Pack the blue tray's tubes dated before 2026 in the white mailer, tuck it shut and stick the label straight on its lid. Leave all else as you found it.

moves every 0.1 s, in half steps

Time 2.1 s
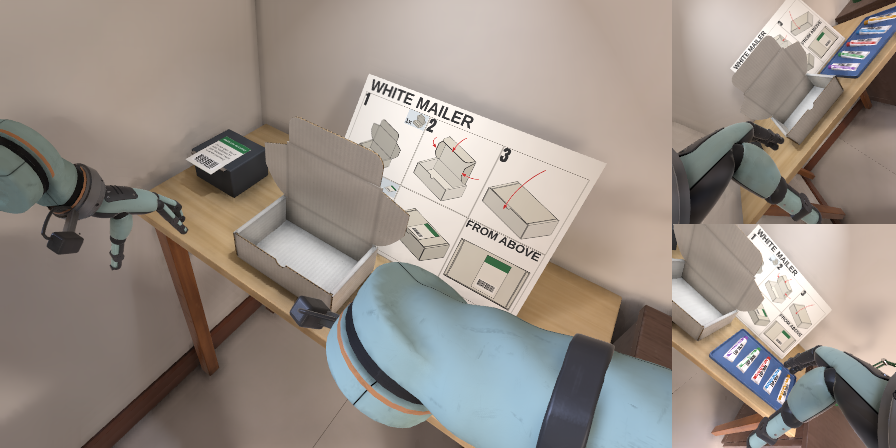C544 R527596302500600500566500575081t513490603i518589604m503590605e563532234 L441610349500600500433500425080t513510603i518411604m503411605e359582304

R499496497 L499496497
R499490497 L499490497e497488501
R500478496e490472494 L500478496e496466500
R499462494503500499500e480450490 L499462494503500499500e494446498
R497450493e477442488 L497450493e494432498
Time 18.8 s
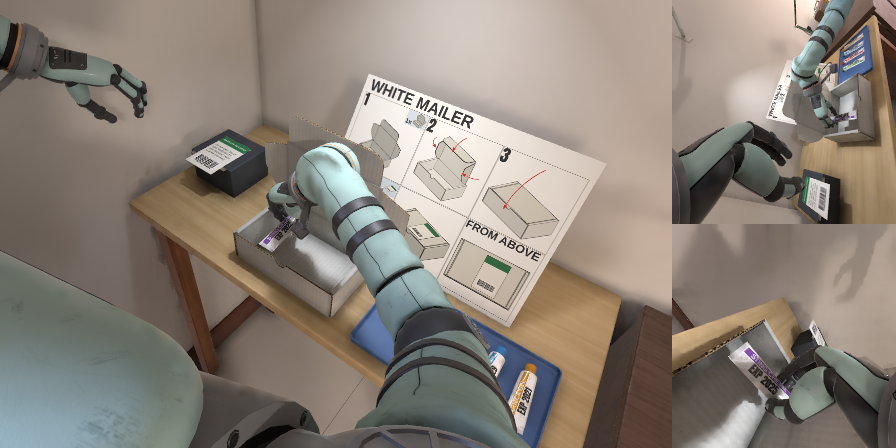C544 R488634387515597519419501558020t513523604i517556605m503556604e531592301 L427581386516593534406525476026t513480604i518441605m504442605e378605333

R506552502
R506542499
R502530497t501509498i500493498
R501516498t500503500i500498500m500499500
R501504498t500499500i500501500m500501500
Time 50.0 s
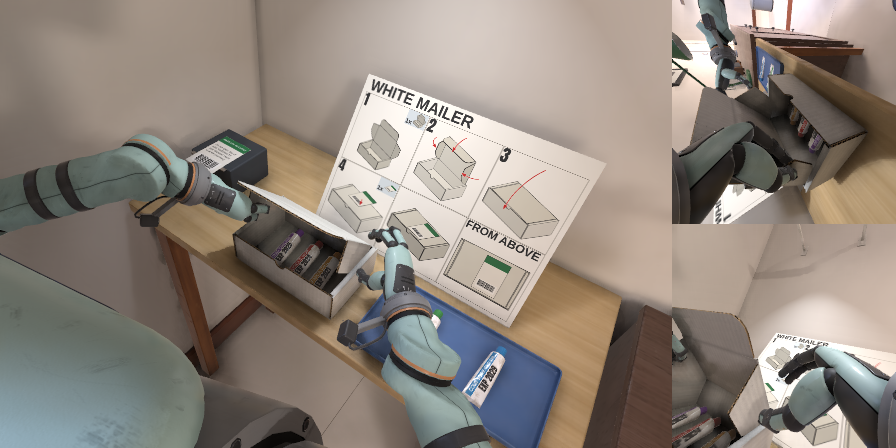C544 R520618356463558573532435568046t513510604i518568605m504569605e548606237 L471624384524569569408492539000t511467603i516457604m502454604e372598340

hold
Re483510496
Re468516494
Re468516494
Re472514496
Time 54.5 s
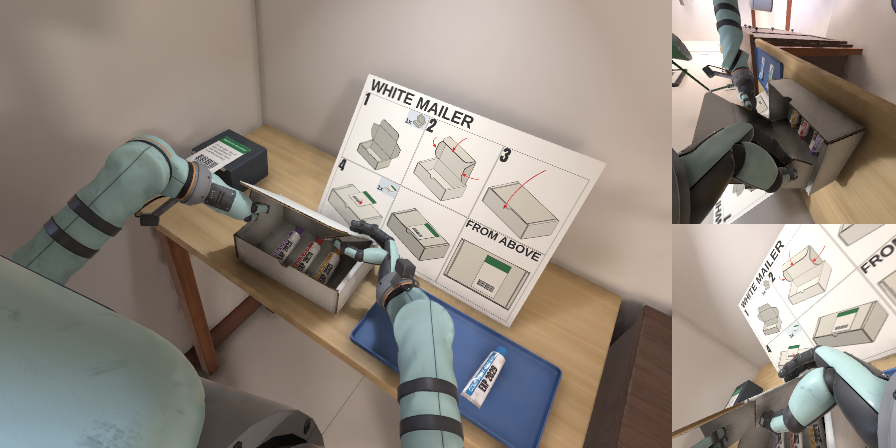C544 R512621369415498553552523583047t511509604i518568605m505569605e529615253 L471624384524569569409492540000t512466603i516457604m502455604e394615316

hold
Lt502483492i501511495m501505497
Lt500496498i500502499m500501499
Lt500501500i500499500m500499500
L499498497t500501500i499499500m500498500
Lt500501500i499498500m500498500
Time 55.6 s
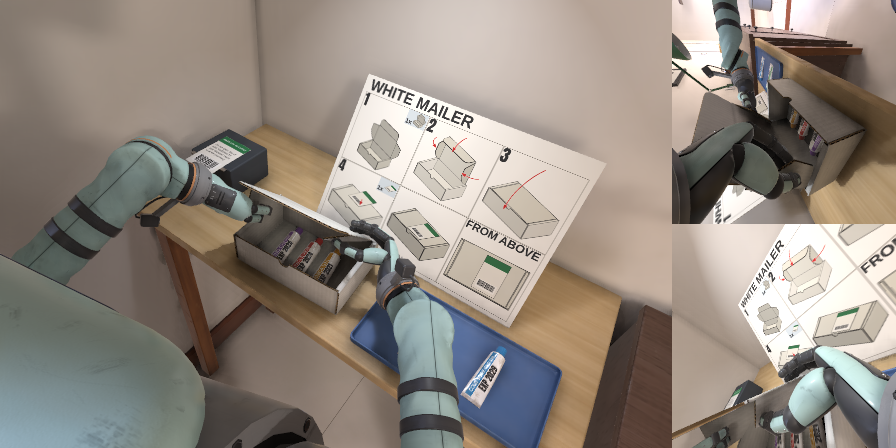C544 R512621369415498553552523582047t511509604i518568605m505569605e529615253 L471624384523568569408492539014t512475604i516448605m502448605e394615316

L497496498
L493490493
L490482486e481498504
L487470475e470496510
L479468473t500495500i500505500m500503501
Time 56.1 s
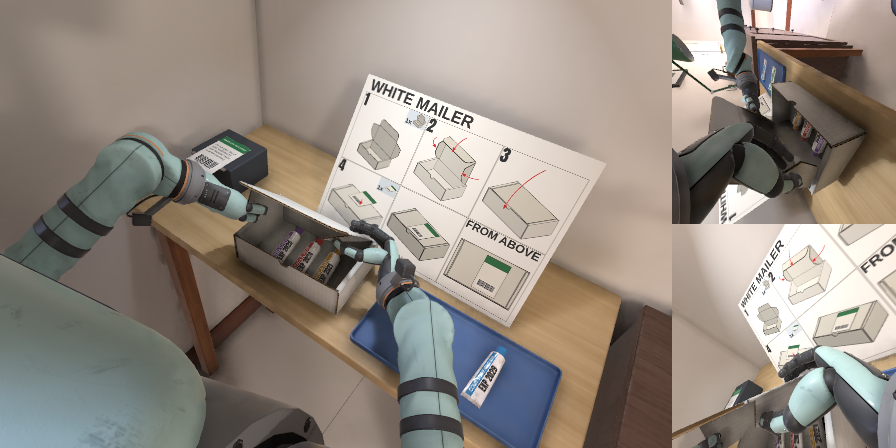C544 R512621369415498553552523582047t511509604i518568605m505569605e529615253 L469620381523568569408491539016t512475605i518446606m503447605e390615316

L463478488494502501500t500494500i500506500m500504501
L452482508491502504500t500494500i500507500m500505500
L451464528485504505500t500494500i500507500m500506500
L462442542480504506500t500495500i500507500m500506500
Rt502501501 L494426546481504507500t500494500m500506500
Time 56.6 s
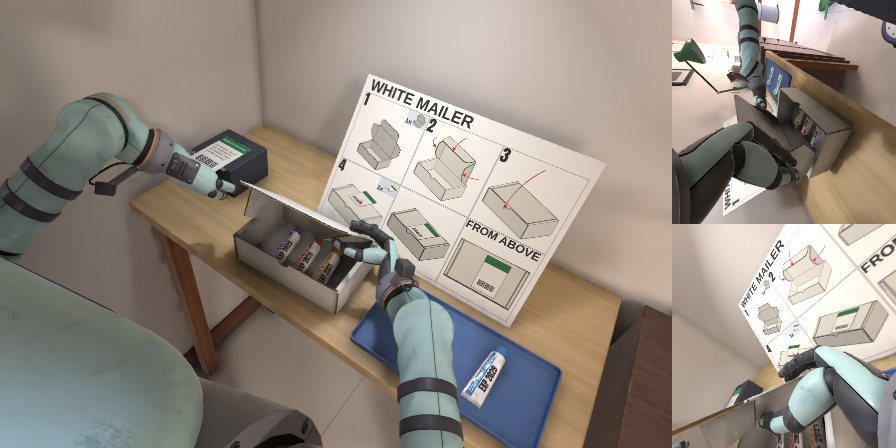C544 R512621369415498553552523582048t511508604i518568605m505570605e529615253 L458611384522576561410493542000t512467605i518456606m503454606e381609328

Rt501502501i500499500 L529418544484504506500t501494498i500506498m500503498e530440609
Rt501504500m499498500 L549418536482504505500t502484494i499511496m501505497e547434601
Rt501506500i500497500 L560428517481504507500t502487495i499509497e554436586
Rt501508500i500496500m499497500 L572452487481504507500t501496499i499504499m500501500e562452559
Rt501506500i500498500 L584474461482504505500t501497499i499502499e567472533
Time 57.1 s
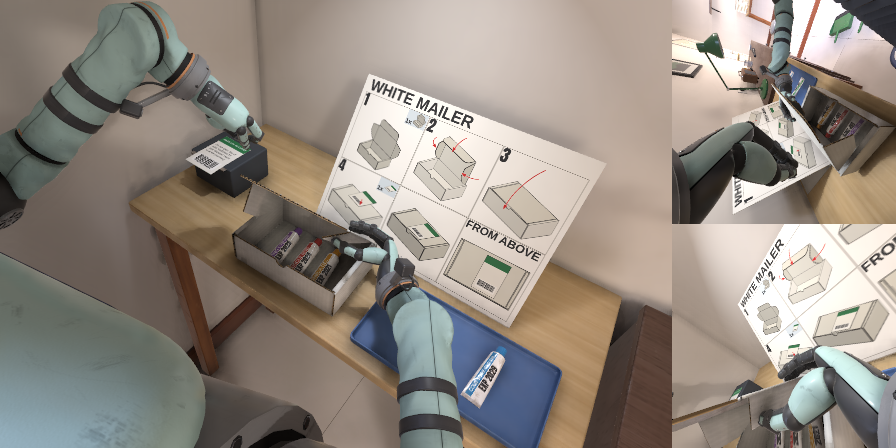C544 R512621369415498553552523582045t512510604i518565605m505569605e529615253 L472593390519587545412495547000t512464604i518458605m504458604e393593353

Rt501503500m499498500 L585486448485504505500t501498499i500502499e566480519
Rt501500500i500502500 L585492445485504505500i500501500e567486510
Rt501499500m498499500 L585494445483504504500e571486505
Ri500502500 L583496444485504502500e571486500
Rt501499500 L577500442486504503500i500502499e566490492
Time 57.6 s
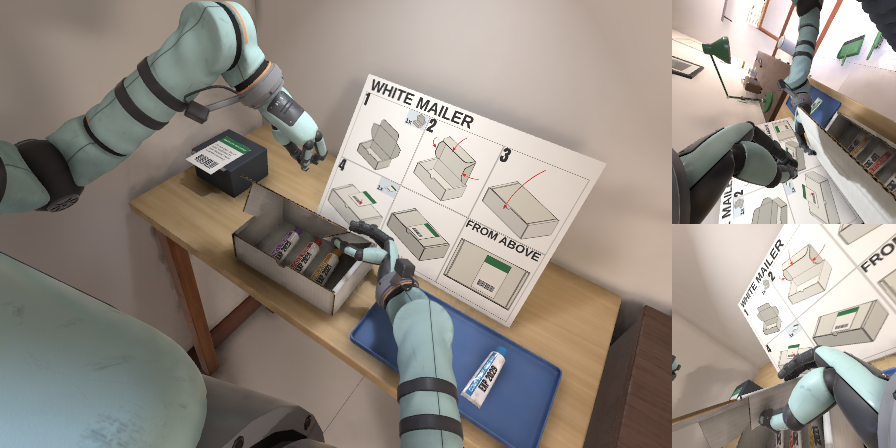C544 R512621369415498553552523582045t512510604i518566605m505569605e529615253 L496591375516594531414498550000t512465604i518458606m503458605e413587356

Ri500501500 L564506444486504503500
Ri500501500 L544510452489504502500
L524510466493502500500
L509504482
L500500496500500500500i500499500
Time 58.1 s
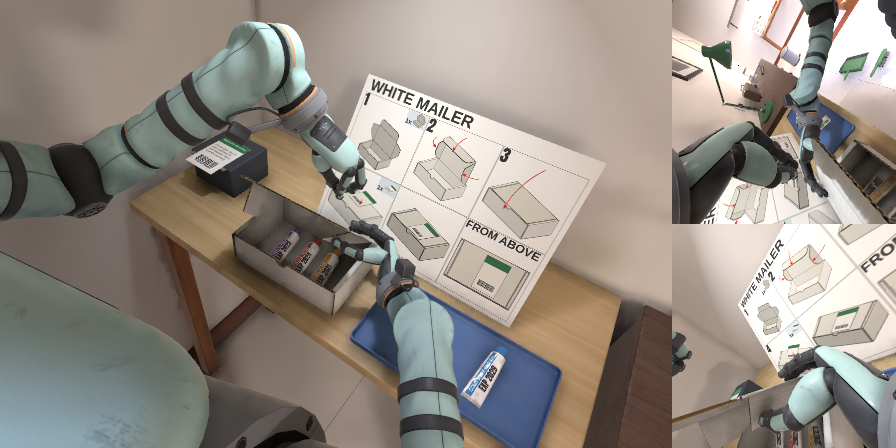C544 R512621369415498553552523583046t512509604i518567605m505570606e529615253 L507594365514597522415500552000t512466604i518460605m503458605e422587354

Rt501499500 L498498499t501496498
hold
hold
hold
Rt501500500 L496498500t500496499
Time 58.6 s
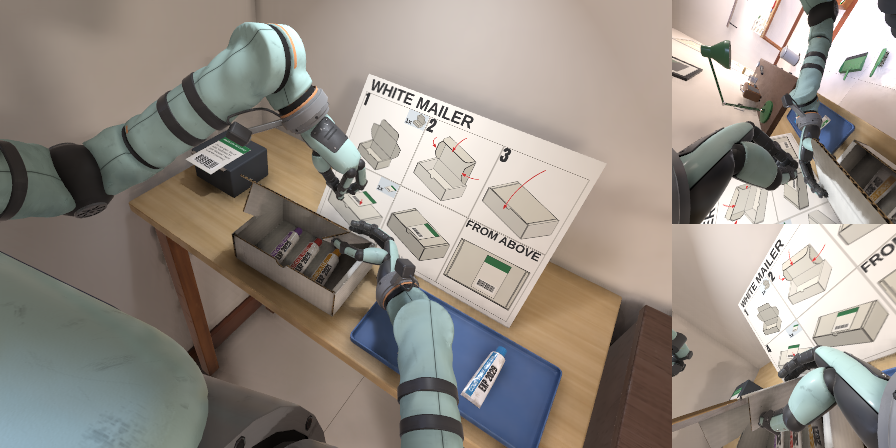C544 R512621369415498553552523583047t512509604i518567605m505570606e529615253 L507594365514597522415500552000t511466604i518460605m503458605e422587354

Rt501501500
Li501499500
hold
Lt501497499
hold
L487504487500502500500
L473516471500506500500
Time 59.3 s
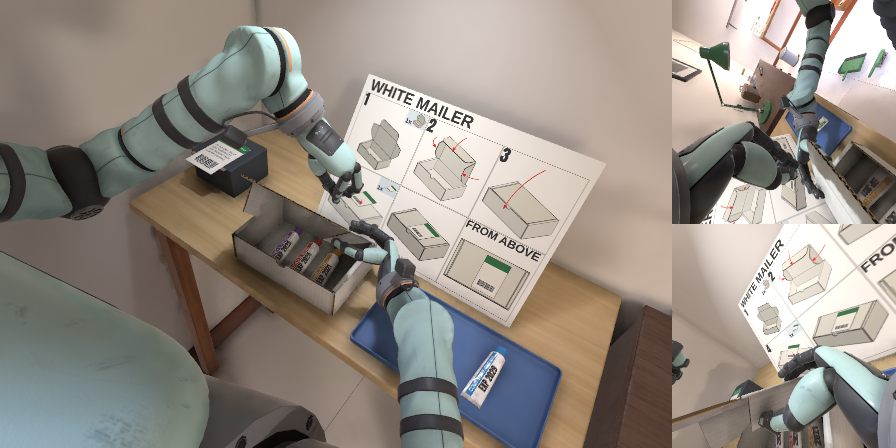C544 R512621369415498553552523583047t511509604i518567605m505570606e529615253 L505595363514597522415500553000t511466604i519460605m503458605e421588353

R497500498498498496500t501500500 L470522465
R497500498496494495500 L474522467e478530479
R494500498492488490500 L477530466
R496500500489484484500t502502500 L476540463501500498500
R494498501488480481500t503504500i500499500 L478546467505500496500
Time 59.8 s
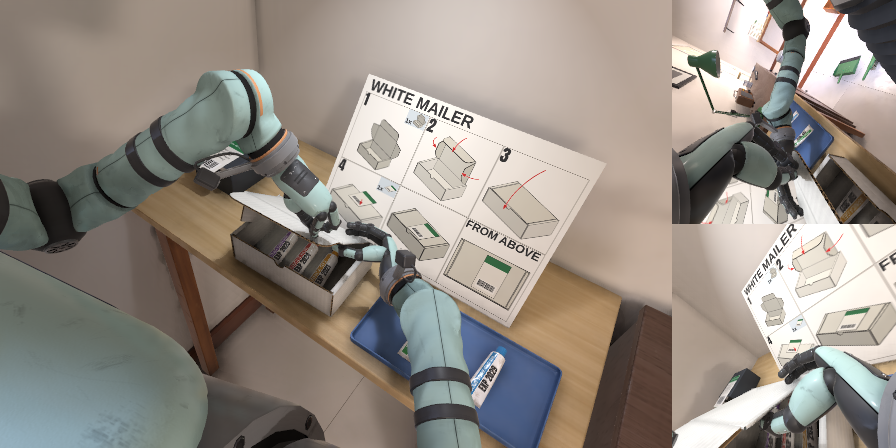C544 R511622369411510544545524586048t510507604i518567605m503568605e535613255 L499605353516596523416500554000t511466604i519461605m503458605e413597347

R494496501486480481500t503505500m500499500 L484548476507500497500
R496496500487482483500 L493548489509500494500e482536458
R496496500490484486500t506503501 L498546499513500491500e486534455
R496496500493490493500i500501500 L499532502510500495500e490522470
R498496499495496497500t507501501 Lt501495498i500499500
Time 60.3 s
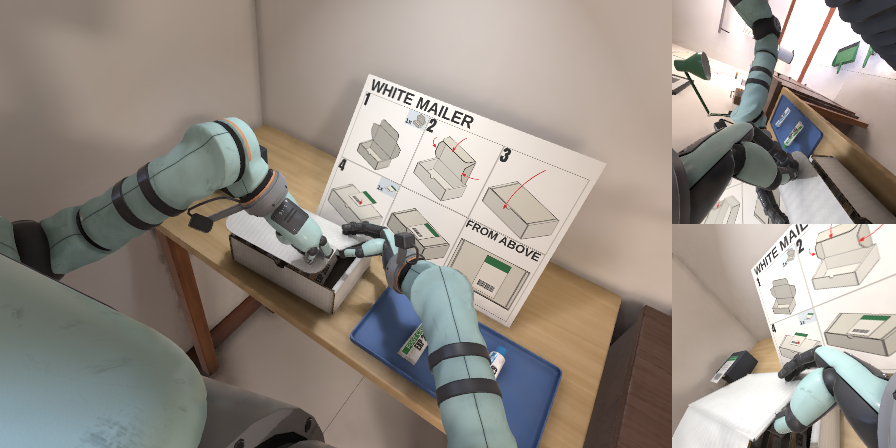C544 R510623368408523532537525589047t505510604i518567605m506572606e543609260 L498615351520593531416500554000t511466604i519460605m503458605e408606337

L499504502t503484493i499507496m500504498
Rt507503500i500499500 Lt504474487i498514492m501508496
Rt507505500i500498500m498495499 Lt505472486i497514492m501508496
L498508499501498498500
Rt507503501 L493518496504494498500i499512493
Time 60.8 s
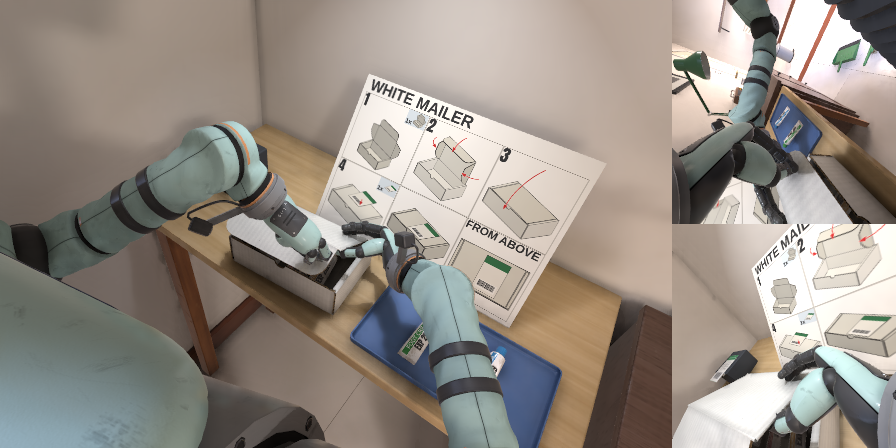C544 R510623368408524531537525590045t504511603i518566605m506572605e543608260 L497616351521592532415500553000t510459602i517463603m504458605e407606336

Rt508502501i500501500m498495500 L496522500508494495500m500509495
R497496501494500501500t508501501 L500524504511498493500t506477487i498514492m500509495
R497496501493500503500t509500501i500502500m498495500 L504522512514500492500
R498498499 L505516518515500491500e487504494
R498500499494500501500 L507510519515500491500t505479488i499513493m502507497e488502497
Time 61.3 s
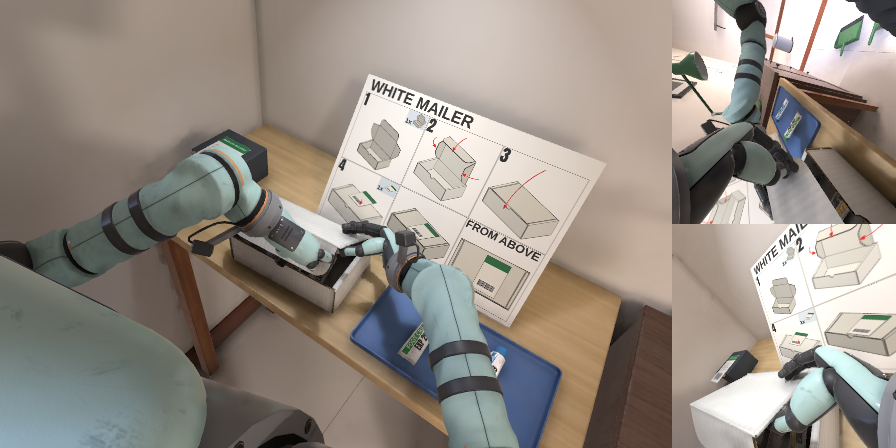C544 R510622369408523531537526589047t506511604i518567605m506574606e543608260 L498621353527586544415500552000t510457601i518463603m502460603e404609331

R498500499492500502500t507501500 L507508519515500491500t503487493i500508496m502504499e493504496
Rt506503500i500498500m497493499 L505504515511498493500t502495497i501503499m501501500
R498502496 Lt501503500i503498501m500499502
Rt506501501i500499500 Li504497501m500499501
Rt506500501m497494499 Lt499503500i502498501m500498502
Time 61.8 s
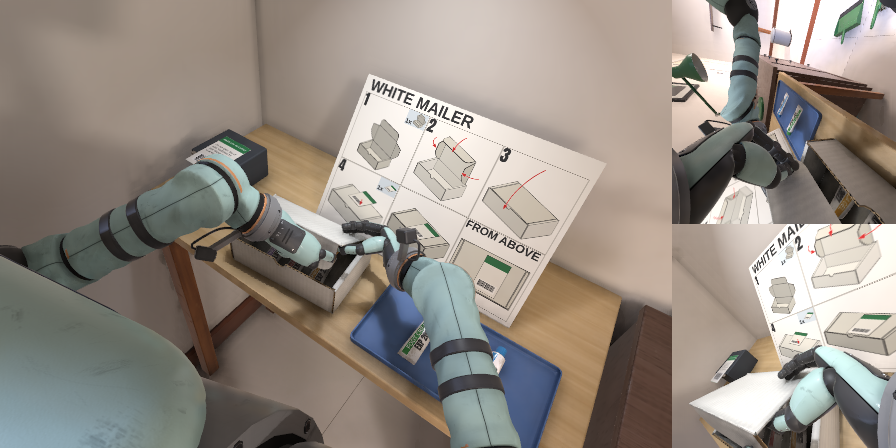C544 R510622369408523531537528589045t507512604i518566605m507574606e544608261 L499621355530582549414500552000t511460601i519462604m503459604e403610330

Rt506499501i500501500 L501502506
R494510494503498495500i500502500 L501510506504500498500i502497501m499498502
R493518489511500490500t505499500 L501520506510500495500
R491524487516500486500 L501524503511498493500t498502500m499497502
R493528489519500486500t504501500i500499500 L497524501513498491500
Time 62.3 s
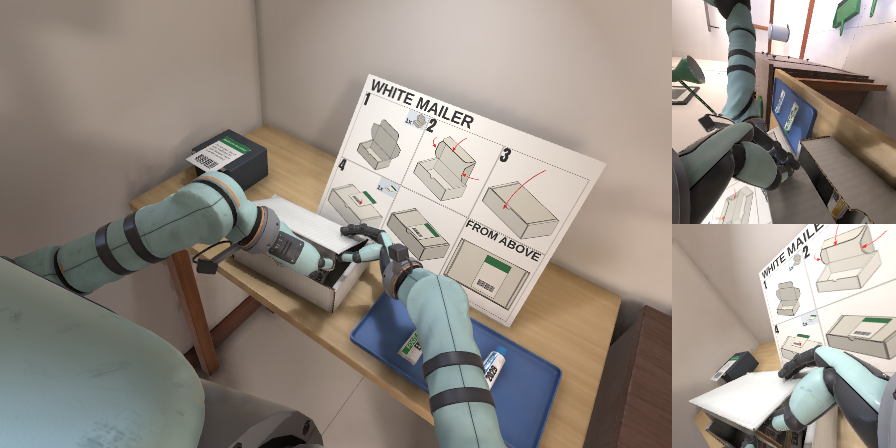C544 R510625367409526534538514592047t510511604i518568605m508574605e541610258 L500625355533577555414500551000t511460601i520461604m503460604e401612327

R494530491511500490500t504503500i500497500m496492500 L497516501510498495500t498502500
R494530491502500497500t503504500 L499506502
R494528494494500501500 L500496500501500498500t498503500
R495526497489498502500t502502500 L498490499i502497501m499497502
R495524497487498501500t502500500i500502500m492492500
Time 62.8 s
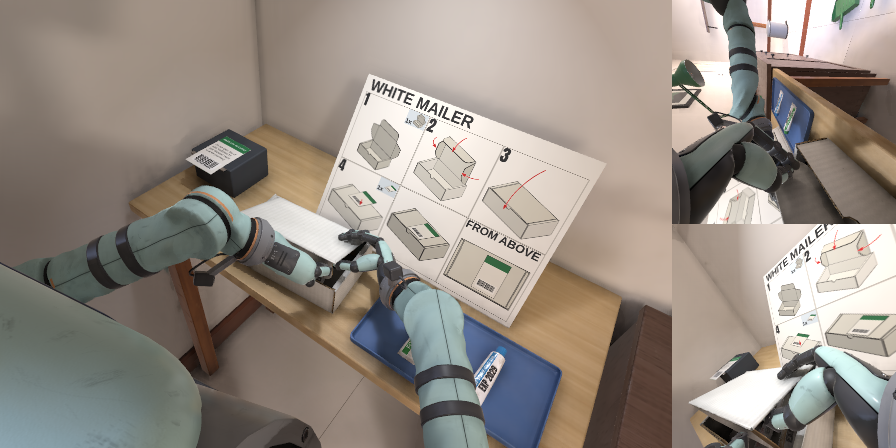C544 R509627366410525535538508592045t511513604i518564605m513575605e537612257 L499626354534574558414500551000t511461600i520462604m503460604e398613324

L498496506
R496520500t502499500m490492500
Lt497502501i501497501
Rt502500500
Rt503501500
L502500508
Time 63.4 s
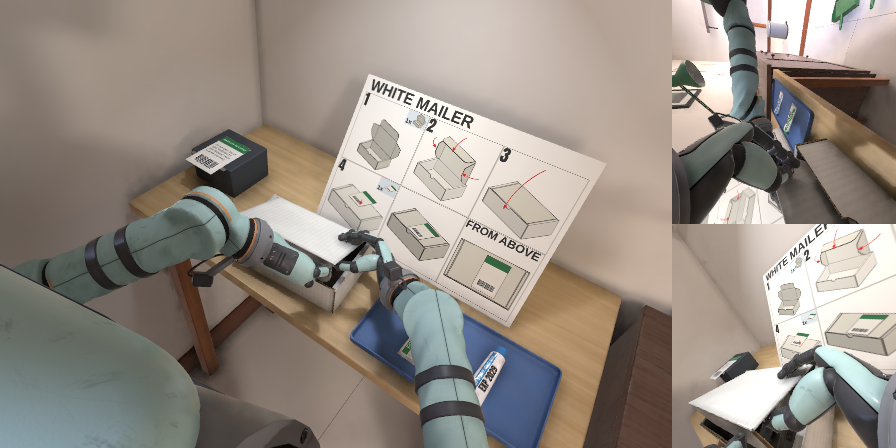C544 R509628366410525536539508592045t510512604i518565605m513576605e537612257 L499626353534574557414500551000t511461600i521460605m502460604e398613323

L500504507
R496518500491498499500 L498504503
R496518500494498498500 L496502500
R496516500497498498500m491492500 L493496496
R496512500500500496500 L493490493i500499500
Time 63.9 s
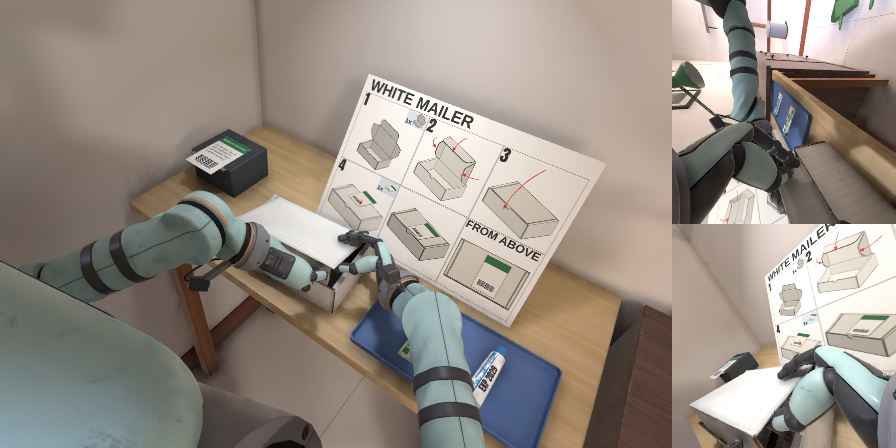C544 R509628366411526536539505592046t509512604i518565605m512575605e537612256 L497627352534574558414500551000t511461601i521459605m502458605e397614322

R498510499500500496500 L487474501491500506500t498502500
R498508499500498496500 L481452519480500513500e518482540
L476448542467500519500t499501500
L471456560457500527500
L486470560466500521500i500498501
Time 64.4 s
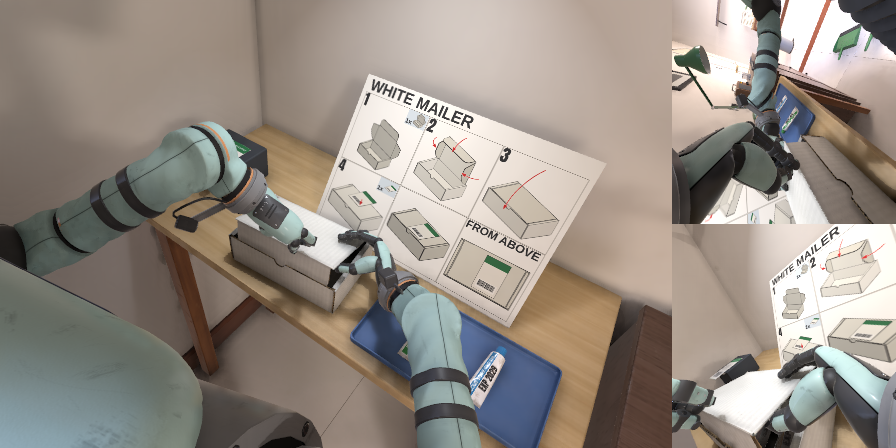C544 R509628366411527537538500592046t509511604i518566605m510574605e535613256 L491617361521591536414500551000t509462600i520462604m501456606e400607336

L507482549
L511502531496500502500m501501500
Rt503501501 L509522513t499500501
L502522504
Rt504502500 Lm500501499
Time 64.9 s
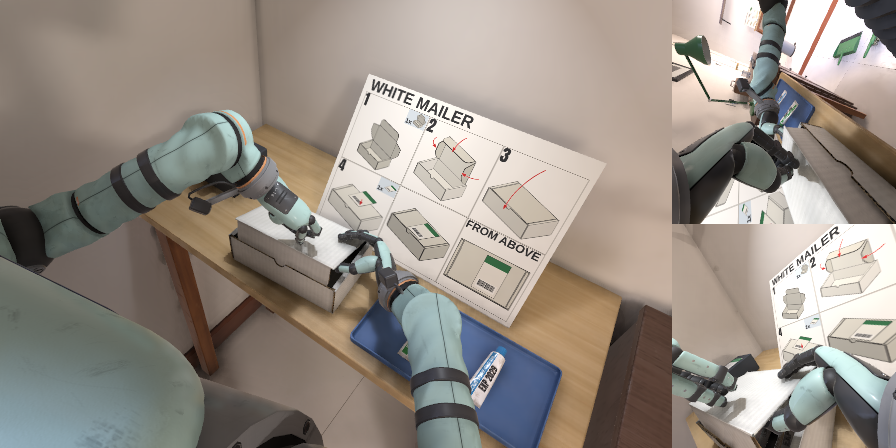C544 R509628366411527537538500592047t509510604i518566605m510574605e535613256 L493620366519593532414500551000t509462601i520460605m502456606e403603341

R497510498t504504500i500499500m494493500 Li499501500
Rt504506500m494492500 Lt499500500
Rt504505500
Rt504504500m494493500 Li499501500m501502499
Rt504503500i500501500
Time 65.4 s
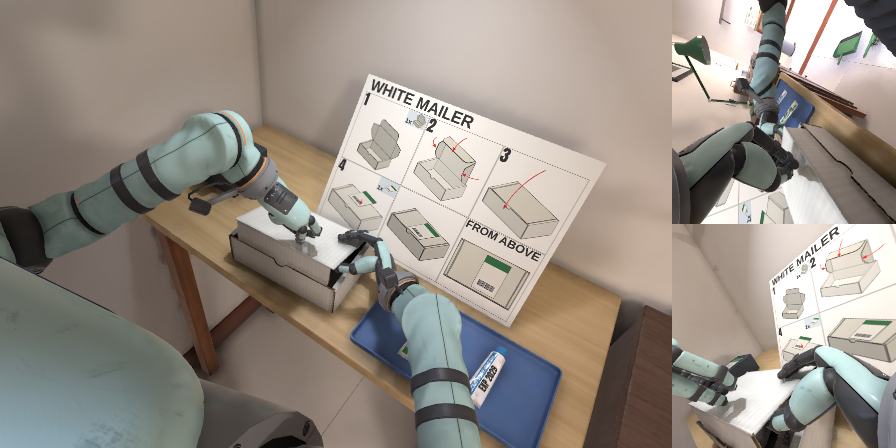C544 R509628366411527537538500592046t509511604i518565605m510574605e535613256 L493620366519593532414500551000t509462601i519460605m502456606e403603341

Rt503502500 L501500503
Rt503501500
hold
Ri500501500
hold
R497508498499498497500m495494500 L498498499i499500500
R498502499514496492500t504500501i500502500m495495500
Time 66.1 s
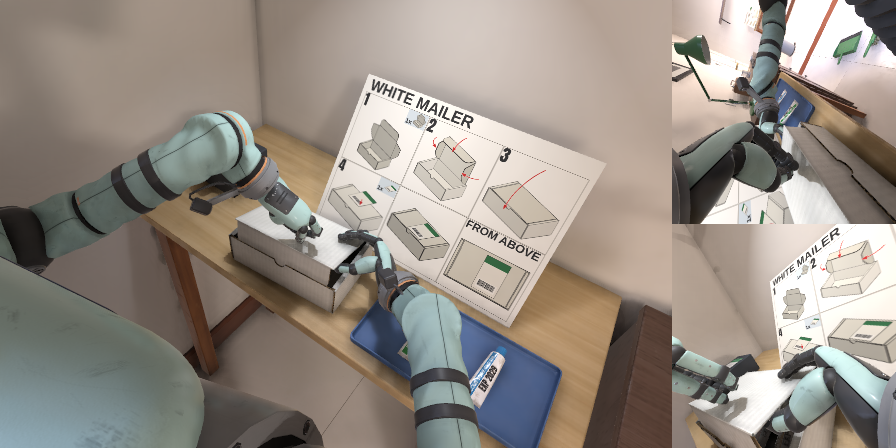C544 R509628366411527537538498592047t509511604i518566605m509574605e535613256 L493620366519593532414500551000t509462601i518461605m502456606e403603341

R499496497529492492500t503498501i500504500m495497500 L497500498
R503492495537490490500t503497500i500505500 L498500496
R512490489537492490500m498500500 L498500496
R523490482530496493500t503498500
R534492477521498497500 L498502496i500501500
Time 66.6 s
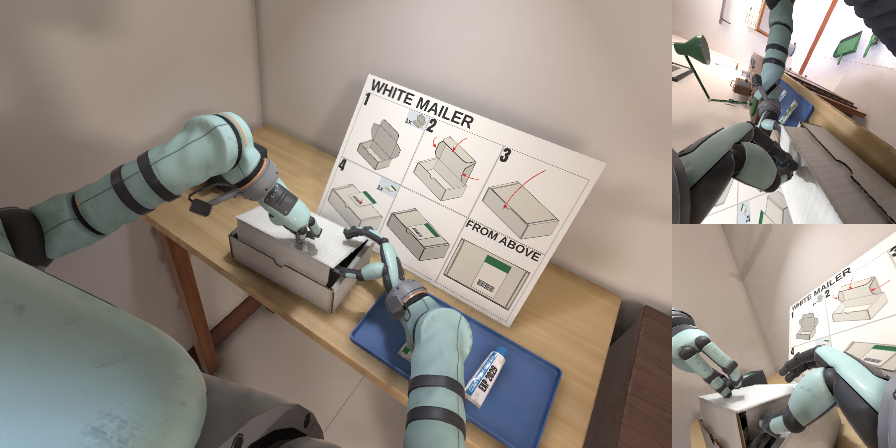C544 R512626365411523539530466589052t512506604i518571605m504572605e527615258 L493621366519593532414500551000t508462601i517460605m502456606e403604340

R539492475514498497500t502500500 L498506496e502506489
R536488480509496494500t500505500i500495500m500496500 L496510495
R521484490504490486500t499511500i500490500m500490500 L495516492
R505478496501484477500t499512500i500488500m500488500 L495520492
R499468497503478466500t500505500i500497500m500499500 L495524492
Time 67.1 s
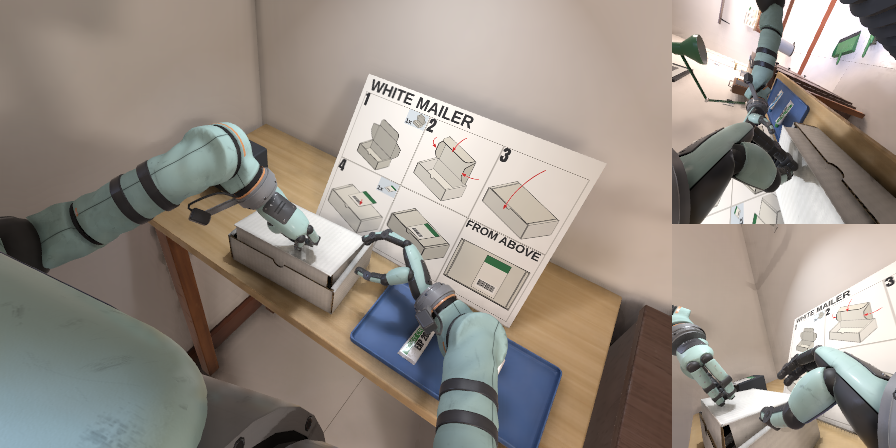C544 R520623360411530534519457588035t513515605i518562605m504563606e533613257 L493624365519593532414500551000t508462601i518461604m502456606e402605338

R498462499505474458500t500499500i499500500m500499500 L494526494
R497460498505474456500t500503500i500498500m500497500 L498522496
R498460496503472454500 L498518496
R497462498503472454500t500503500i500498500m500498500 L498512496
R495464504505472456500t501514497i500491498m500495498 L498510499
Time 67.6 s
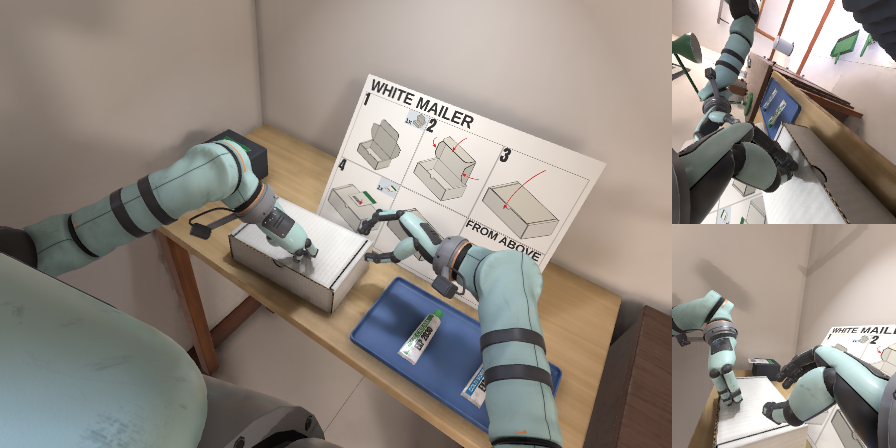C544 R520614360425565514477454586028t513519605i518559605m504560606e549604263 L492630364519593532414500551000t508462601i517461604m502456606e401607335

R492472512505472456500t500501500i499500500m500499500 Lm500501500
R490482520503472454500i500501500 L496496500499504502500
R487488527504472453500 L496482500496512507500t500505501i500495502m500497500
R485492531506472454500 L496466500491522511500t500512501i501489502m499492500
R483494530505472456500 L494450501487532517500t500516501i501485502m499490500e527454562
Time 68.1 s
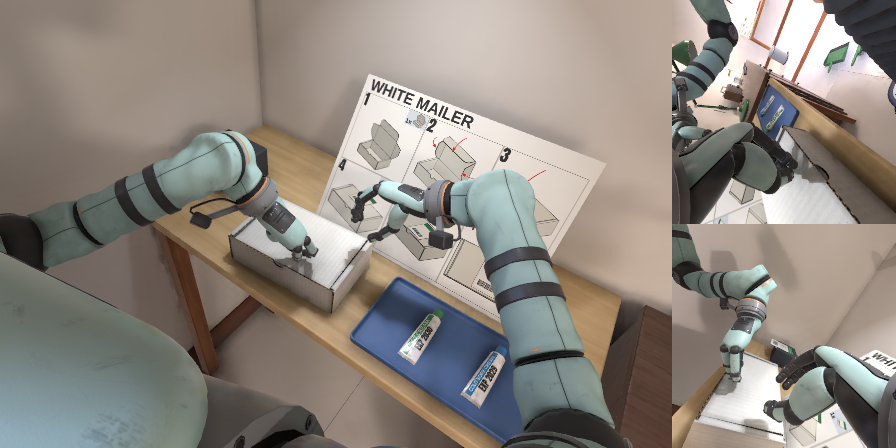C544 R518611365458591502437470572026t513520604i518558605m504559606e557592278 L492628364517595527419498559000t508467602i518457606m502453606e403604340

R483494530503472454500 L491444504484540521500t501512501i500487501m500491500
R483494530505474456500 L490448505485546519500t502506501i500495499
R486494526504476460500 L489454510487548517500i500495498m501498499
R490496520503482469500 L488464511487548513500t502500501i500497499
R492496512502488478500 L487474513489550510500
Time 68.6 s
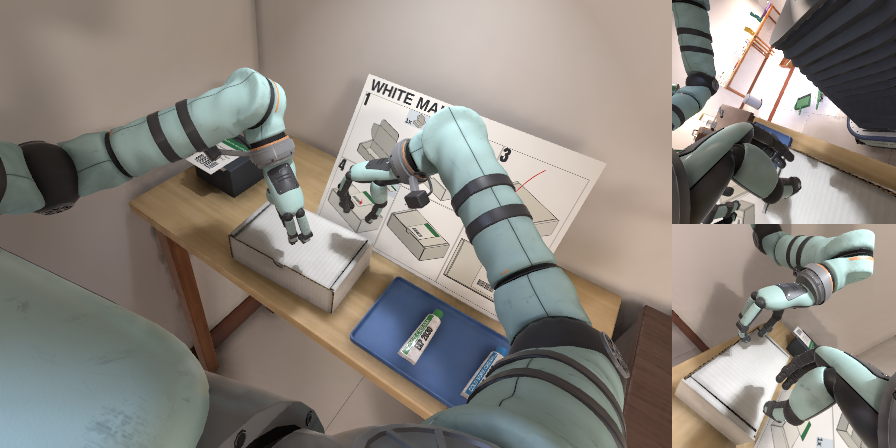C544 R516612373495600499416496554026t513520604i518558605m504559606e555582294 L489616366509599509451496587020t510478603i518446606m502444605e411587357

R495496504 L488478516492552509500m501500500
L488480516493552507500t501499500
L482484517497550508500
L471488524506548506500t501500500
L450498537521540501500t501500501e489488510
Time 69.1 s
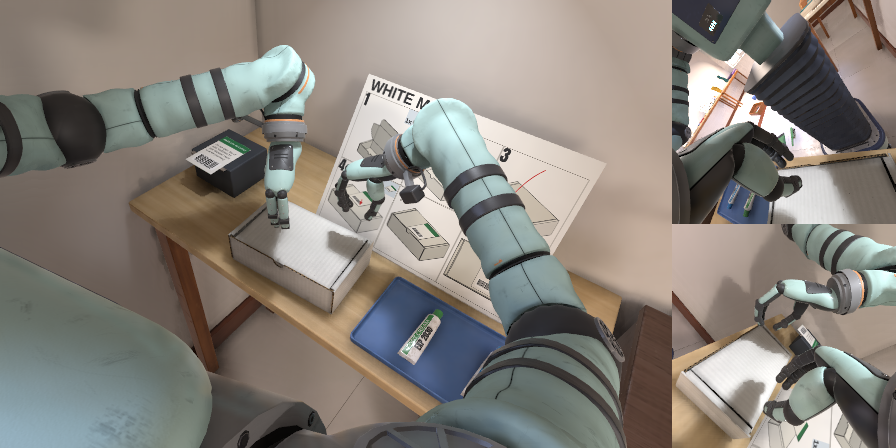C544 R516611374500600500414500551026t513520604i518558605m504559606e554581295 L485612370504600502494499600020t511477604i518445606m503444605e419574363

L433510545535532494500e451512507
L425518547542524489500e424522504
L423524551546518487500e415536491
L423526551547514482500e418554472
L425526552547514482500e422566455
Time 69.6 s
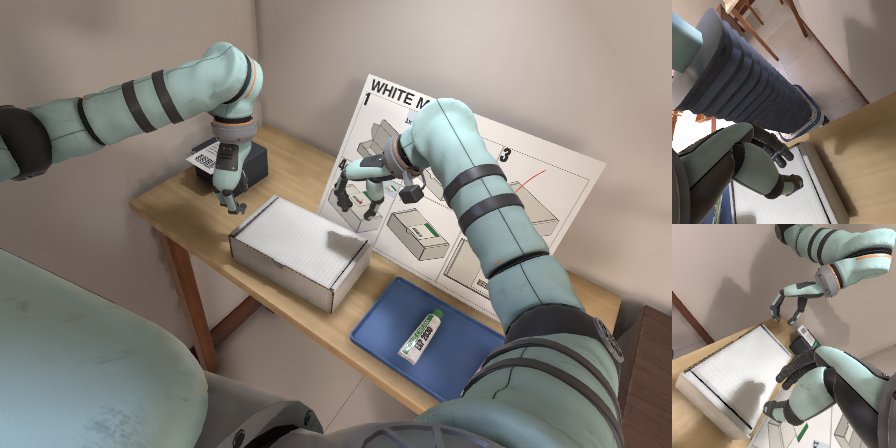C544 R515611374500600500414500552026t513520604i518558605m504559606e554581295 L464618387519590539518458589020t512477605i518445606m503444605e399582361

L425526552547514485500e430570442
L425526552547514485500
L423526551548514483500
L425528552550512484500
L432528551552508486500
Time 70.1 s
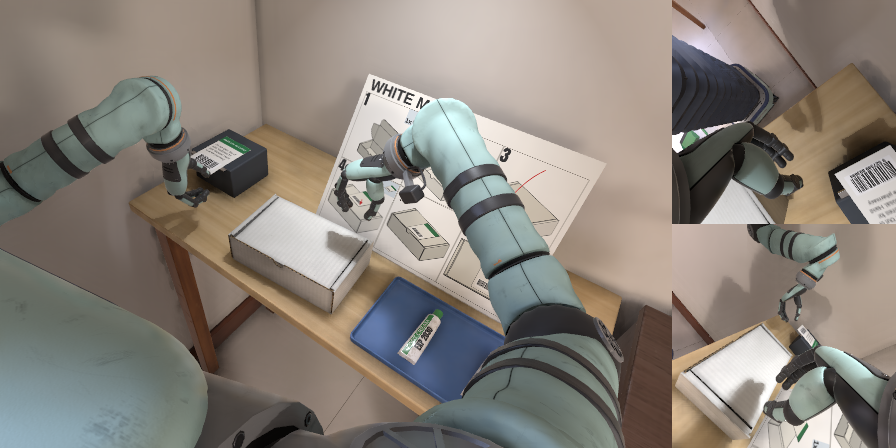C544 R515611374500600500414500552026t513520604i518558605m504559606e554581295 L444625403538561569519421558020t512477605i518445606m503444605e379599342

L442526551552504486500
L457524546550498484500
L474522538546492487500
L488516526537490490500e499522461
L497508512523492493500e508518472
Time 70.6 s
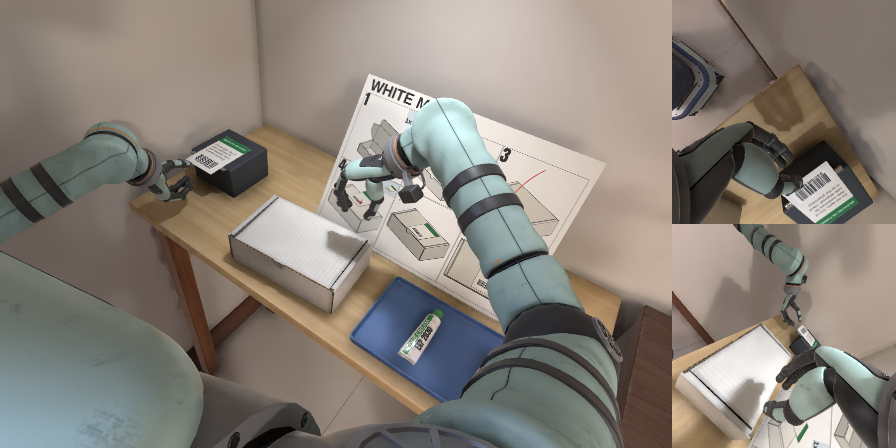C544 R515611374500600500414500552026t513520604i518558605m504559606e554581295 L433630415541523588509403521020t512477605i518445606m503444605e370605328

L500502504512496496500
hold
hold
hold
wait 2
R500498496 L502498497
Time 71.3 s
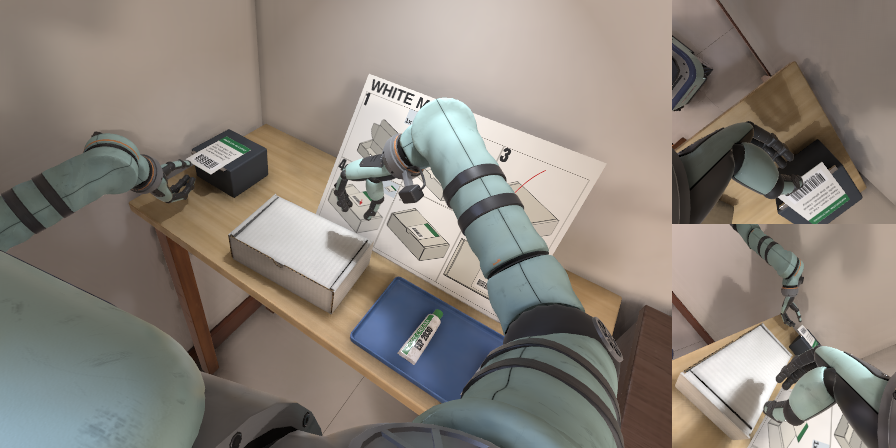C544 R515611374500600500414500552026t513520604i518558605m504559606e554581295 L433631416540517590507402516020t512477605i518445606m503444605e371606326

hold
hold
L507496504500498500500
L514496511t501496500i500505500m500503500
L519498519t501494500i500507500m500505500
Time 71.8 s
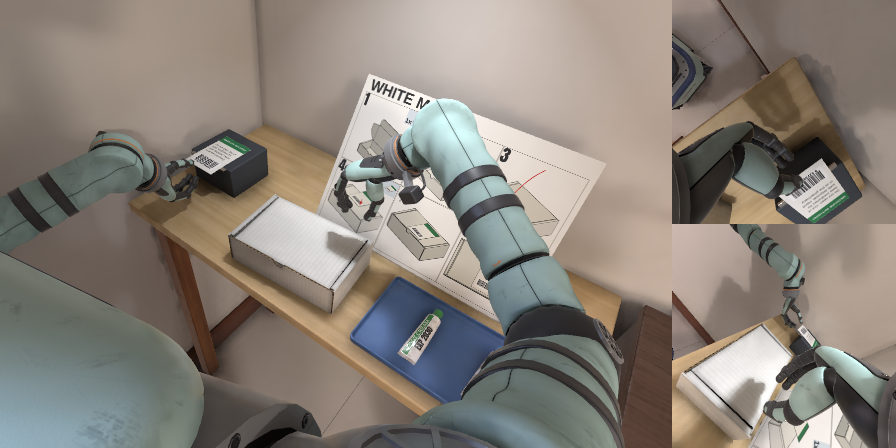C544 R515612374500600500414500552026t513520604i518558605m504559606e554581295 L435631417539517590507402516018t512476605i518446606m503445605e373606328

L519496522t500494500i500507500m500505500
L514496519t500494500i500507500m500505500
L510496514t500495500i500507500m500505500
L507496507t500494500i500506499m500505500
L503496502t500494500m500506500
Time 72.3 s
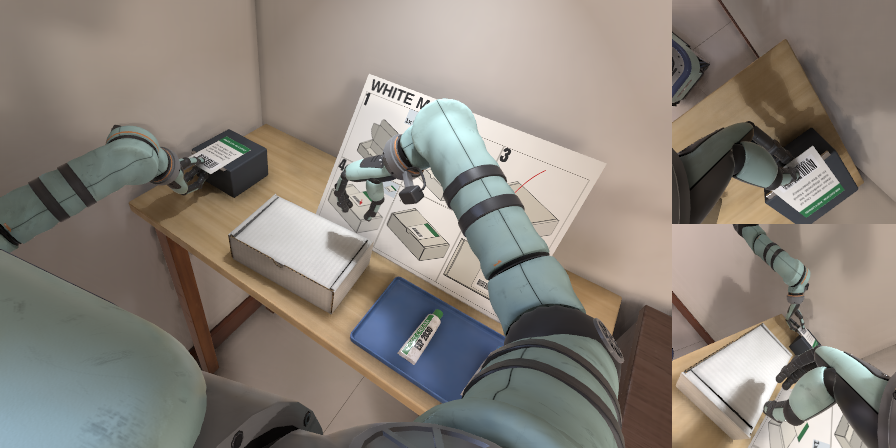C544 R515612374500600500414500552026t513520604i518558605m504559606e554581295 L439631422539517590507402516000t513468605i518457606m503453606e377605332

L502496501t500498499i500504499m500501500
Lt501493497i499506498m500501499
L502498501t501488495i499509496m500501498
Lt502485494i498511496m500503498
hold
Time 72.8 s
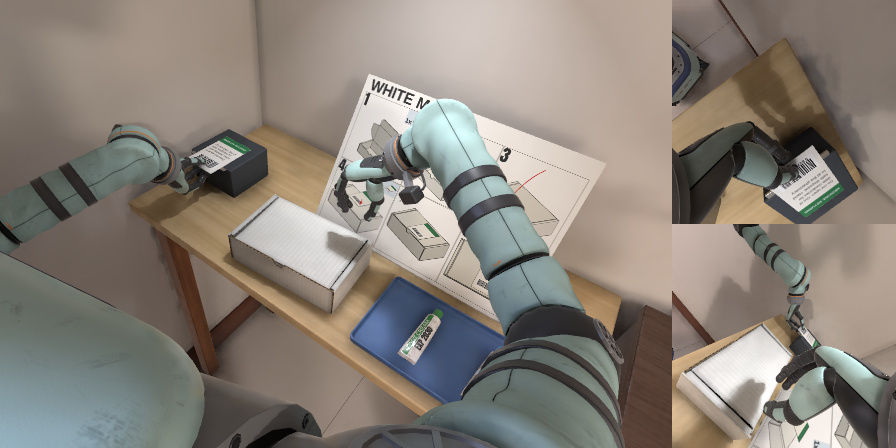C544 R515612374500600500414500552026t513520604i518558605m504559606e554581295 L439631423539517590507402516000t513467604i518458605m503456604e377605333

Li499511495
L502492497
L498472492499500502500t502487495
L494452487496500502500e498498503
L502440475494498501500
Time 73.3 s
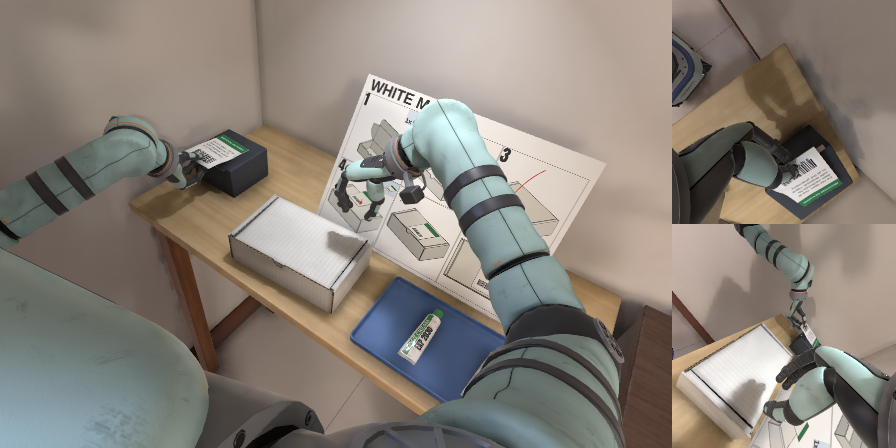C544 R515612374500600500414500552026t513520604i518558605m504559606e554581295 L438626422539519590508402517000t513466604i519459605m503456605e377605333

L516436460495498504500
L540452445494498506500
L563472434492496505500m501504498e556520490
L575486427493496503500e570526483
L577492423495498504500e573524478
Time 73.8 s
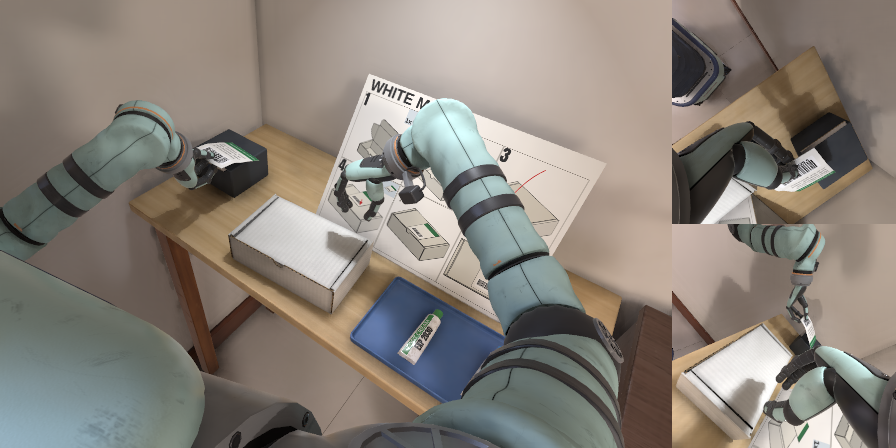C544 R515612374500600500414500552026t513520604i518558605m504559606e554581295 L451616406536526590511403523000t513466604i519459605m504456605e387609331

L574492424494498506500
L574492424492496505500e569510485
L577494423493498503500e556498502
L576496425493498503500e550490515
L573494426492498505500e554486520
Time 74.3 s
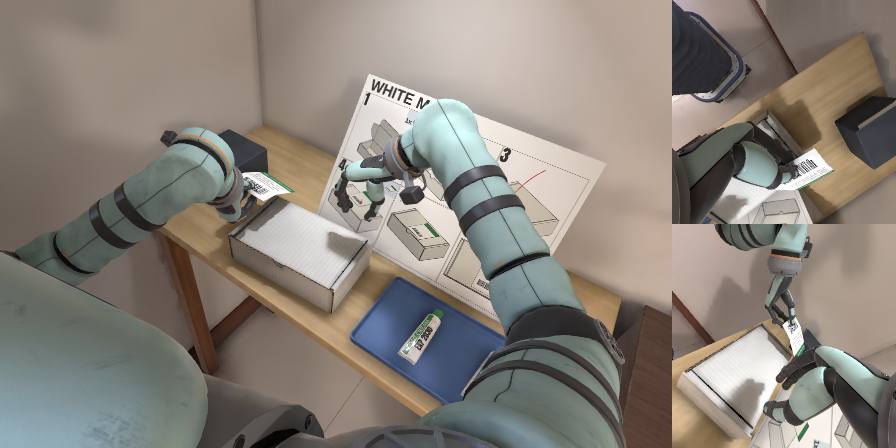C544 R515612374500600500414500552026t513520604i518558605m504559606e554581295 L472615385533532589514405529000t513466604i519459605m504456605e404611329

L573494426492498505500e559484516
L572496427492498505500e562482514
L566498433492498505500e562484504
L547506452493498503500
L525514471494500501500
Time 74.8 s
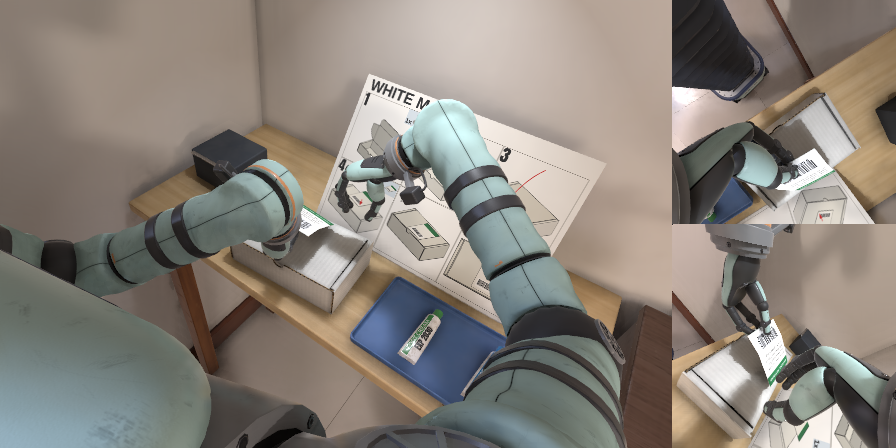C544 R516612374500600500414500552026t513520604i518558605m504559606e554581295 L490616368529539588517408535000t513466604i519459605m504456605e420607330

L509512486
L500502496
hold
Lt502488495m500505497
hold
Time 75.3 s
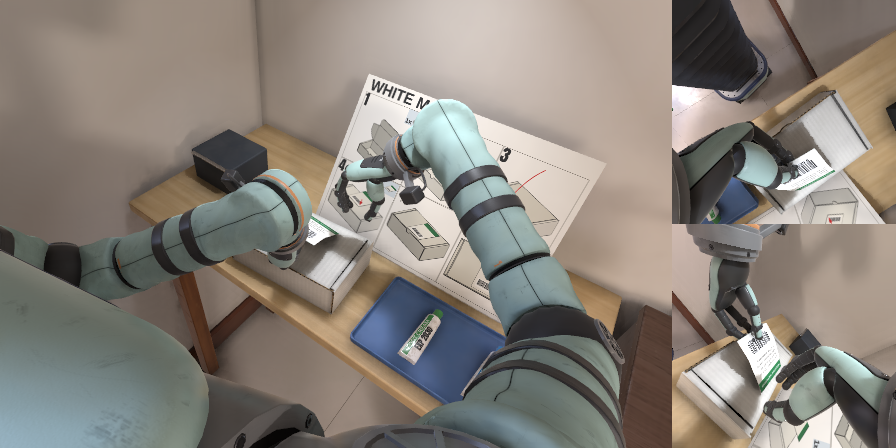C544 R516612374500600500414500552026t513520604i518558605m504559606e554581295 L492618366529540587518409536000t513466604i519459605m504456604e421607329

hold
hold
L496498500
hold
hold
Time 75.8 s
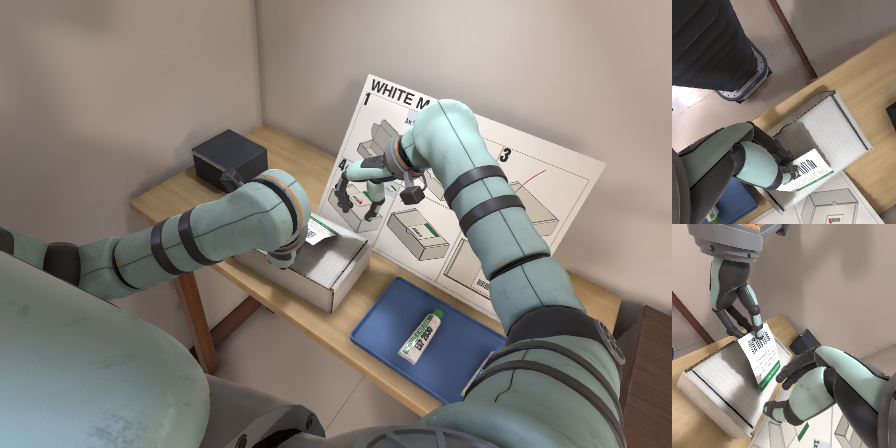C544 R516612374500600500414500552026t513520604i518558605m504559606e554581295 L492618366529540587518409536000t513466604i519459605m504456604e420607329

hold
L498496499493496489500e490494515
L498494499485492479500e478492527
L496496500491494485500
hold
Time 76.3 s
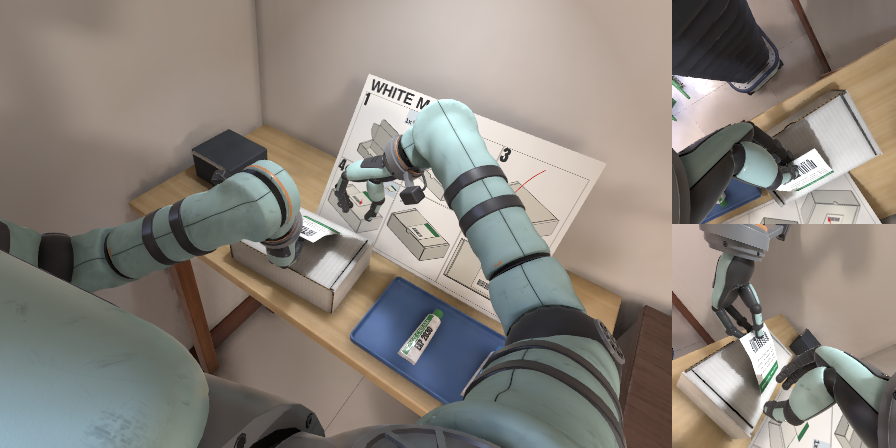C544 R516612374500600500414500552026t513520604i518558605m504559606e554581295 L491618366530542585507410542000t513466604i519459605m504456604e417606332

L498496499
hold
hold
hold
R485506509 L498506499e494494513
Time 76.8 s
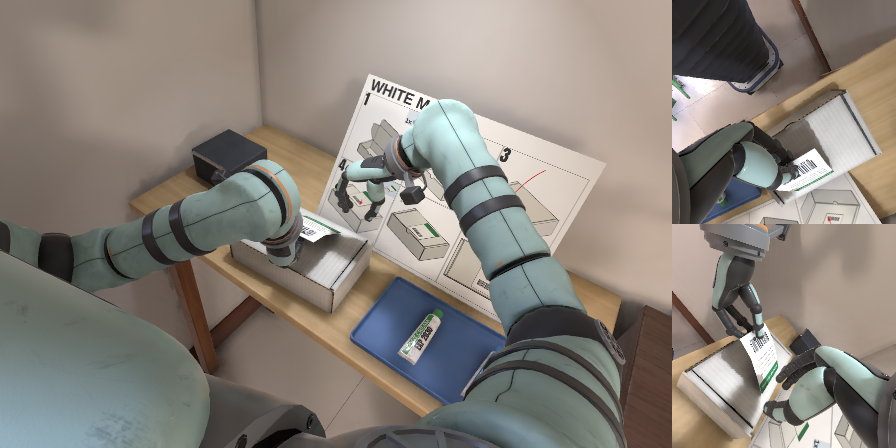C544 R515612374500600500414500552026t513520604i518558605m504559606e554581295 L492618366530542585507410542000t513466604i519459605m504456604e417606332

R468518520 L498514499e489492521
R456526529501500498500 L497518498498502499500e487492520
R451530533 L497518498e488492519
R454532528 L498516499e490490520
R463536521 L498516499e493490519
